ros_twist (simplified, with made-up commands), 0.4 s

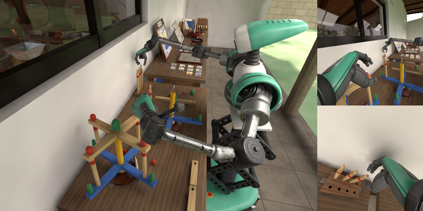R 732 -342 237, -1 -2 -100, 98 -18 0, 34, tips 15 23 124, 23 71 125, 7 71 125, -10 40 66, -21 39 59. L 467 384 356, -1 -76 -65, -68 48 -56, 46, tips 15 -17 124, 24 -77 126, 6 -78 125, -10 -40 66, -22 -39 59. Base. Camera 317 978 774, 17 -81 -56, -98 -22 2

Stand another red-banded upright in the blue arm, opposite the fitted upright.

right_twist: {linear: {x: 0.001, y: -0.004, z: -0.003}, angular: {x: 0.03, y: 0.00, z: 0.00}}
right_gripper: {position: 0.034}
right_thumb: {thumb_x: 0.000, thumb_y: 0.000, thumb_z: 0.000}
right_index: {index_x: 0.000, index_y: 0.000, index_z: 0.000}
right_middle: {middle_x: 0.000, middle_y: 0.000, middle_z: 0.000}
right_ring: {ring_x: 0.000, ring_y: 0.000, ring_z: 0.000}
right_little: {little_x: 0.000, little_y: 0.000, little_z: 0.000}
left_twist: {linear: {x: 0.000, y: 0.000, z: 0.000}, angular: {x: 0.00, y: 0.00, z: 0.00}}
left_gripper: {position: 0.046}
left_thumb: {thumb_x: 0.000, thumb_y: 0.000, thumb_z: 0.000}
left_index: {index_x: 0.000, index_y: 0.000, index_z: 0.000}
left_middle: {middle_x: 0.000, middle_y: 0.000, middle_z: 0.000}
left_ring: {ring_x: 0.000, ring_y: 0.000, ring_z: 0.000}
left_little: {little_x: 0.000, little_y: 0.000, little_z: 0.000}
cmd_vel: {linear: {x: 0.000, y: 0.000}, angular: {z: 0.000}}
